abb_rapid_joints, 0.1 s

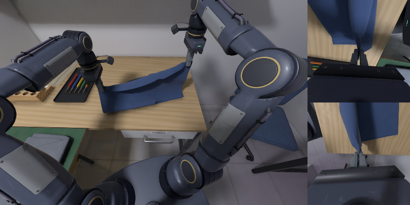R joints -1 16 1 61 -21 102 -81, 462 -327 1027, 0 0 -100, 98 -20 0, 4. L joints -12 33 16 69 -26 90 -73, 512 108 935, 0 0 -100, -98 21 0, 6. Torso joints 330. Base. Head -17 52. Camera 45 -23 1337, 59 -18 -79, -30 -96 0
T_ROB_R: MoveAbsJ [-0.6,16.4,1.1,61.3,-20.7,102.0,-81.3], vmax, fine, tool0;
T_ROB_R: g_MoveTo 3.6;
T_ROB_L: MoveAbsJ [-12.4,32.7,16.3,68.5,-26.5,89.5,-72.5], vmax, fine, tool0;
T_ROB_L: g_MoveTo 6.1;
Set_torso [330.0];
Set_base [0.0,0.0,0.0];
Set_head [-17.2,51.7];

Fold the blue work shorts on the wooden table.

T_ROB_R: MoveAbsJ [0.2,21.3,0.8,56.4,-20.7,101.5,-82.2], vmax, fine, tool0;
T_ROB_R: g_MoveTo 0.0;
T_ROB_L: MoveAbsJ [-12.6,35.1,16.0,65.5,-27.0,89.9,-73.1], vmax, fine, tool0;
T_ROB_L: g_MoveTo 4.2;
